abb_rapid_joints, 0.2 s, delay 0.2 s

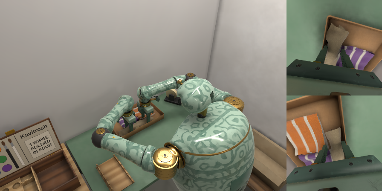R joints 104 13 -92 86 122 -105 21, 538 -16 45, 0 1 -100, -100 9 0, 45. L joints 105 28 -95 93 122 -102 2, 550 110 43, 0 -1 -100, 100 -9 0, 43. Torso joints 199. Base. Camera -262 641 1087, 60 -49 -64, -65 -76 -4
T_ROB_R: MoveAbsJ [103.9,13.0,-92.4,85.5,122.3,-105.0,20.7], vmax, fine, tool0;
T_ROB_R: g_MoveTo 45.4;
T_ROB_L: MoveAbsJ [105.4,27.7,-94.7,93.1,122.1,-102.3,1.9], vmax, fine, tool0;
T_ROB_L: g_MoveTo 42.6;
Set_torso [198.6];
Set_base [0.0,0.0,0.0];

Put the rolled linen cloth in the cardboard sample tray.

T_ROB_R: MoveAbsJ [107.9,14.5,-91.8,87.6,127.3,-107.4,22.4], vmax, fine, tool0;
T_ROB_R: g_MoveTo 53.4;
T_ROB_L: MoveAbsJ [109.5,28.9,-94.3,94.3,127.1,-105.2,3.2], vmax, fine, tool0;
T_ROB_L: g_MoveTo 52.6;
Set_base [0.1,0.0,0.0];
